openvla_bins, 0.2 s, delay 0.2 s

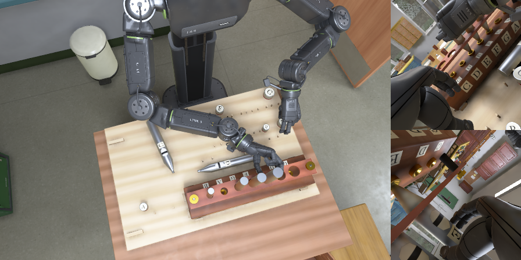R 241 144 936, 22 92 -32, 97 -21 8, 35, tips 13 15 105, 20 63 106, 6 63 105, -8 34 54, -18 32 49. L 311 -23 1054, 4 48 88, -4 -88 48, 47, tips 12 -10 105, 20 -69 106, 6 -70 105, -8 -33 55, -18 -32 50. Base. Camera 1133, -1 -33 -94

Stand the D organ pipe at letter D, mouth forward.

119 115 134 122 113 120 112 128 128 128 128 128 128 128 128 128 128 128 128 128 128 128 128 128 128 128 128 128 150 128 128 128 128 128 128 128 128 128 128 128 128 128 128 128 128 128 128
